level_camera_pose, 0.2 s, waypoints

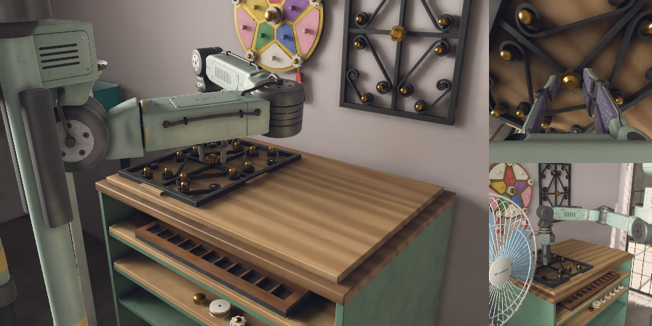R -93 425 1181, 0 100 0, 100 0 -1, 43. Base. Camera 477, -1 36 93, 100 2 0
R477606545500600500600500499043 B500500500

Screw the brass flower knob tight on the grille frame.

hold
